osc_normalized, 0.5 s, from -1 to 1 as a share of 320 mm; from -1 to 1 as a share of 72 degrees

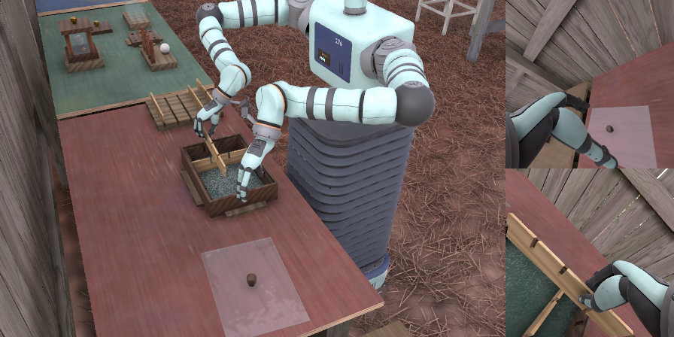R 488 -63 123, 6 3 -100, 100 -8 6, 1, tips 13 33 104, 18 47 105, 3 47 105. L 535 326 232, 0 0 -100, -81 -58 0, 81, tips 13 10 103, 18 -89 104, 3 -90 105. Base. Camera 912 1065 922, -36 -70 -61, -89 46 0

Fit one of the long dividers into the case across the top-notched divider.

[0.004, 0.131, -0.049, 0.004, -0.010, -0.002, 1.00, 0.000, 0.000, 0.000, 0.000, 0.000, 0.000, 0.000, 0.000, 0.000, -0.001, 0.001, 0.000, 0.000, 0.000, 0.000, -1.00, 0.000, 0.000, 0.000, 0.000, 0.000, 0.000, 0.000, 0.000, 0.000, 0.000, 0.000, 0.000]
